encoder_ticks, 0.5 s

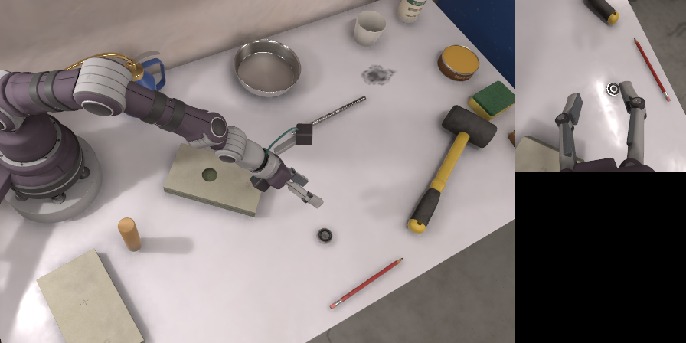R joints -1 53 13 80 3 1 137, 452 83 114, 71 18 -67, 55 -74 38, 46. Camera 388 -276 790, -4 47 -88, 95 28 11
2039,2648,2194,2956,2078,2057,3609,46

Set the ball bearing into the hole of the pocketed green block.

2133,2943,2278,2681,2000,1952,3787,46
